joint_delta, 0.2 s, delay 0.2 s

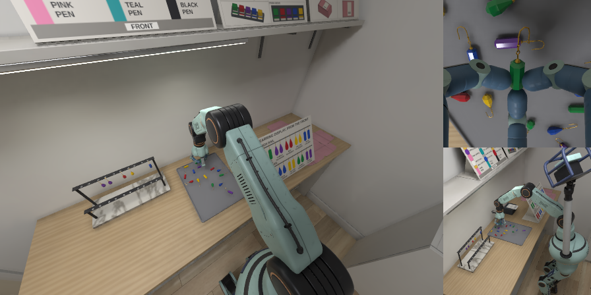R joints 4 49 74 3 51 124, 590 -32 58, -3 4 -100, -65 -76 -1, 10, tips 0 -14 132, 11 7 132, -10 6 131. Torso joints 284. Base. Camera 42 167 739, 61 -38 -70, -53 -85 0

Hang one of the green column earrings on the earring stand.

R407395654562330536497t500501499i499499499m500500500 B500500500
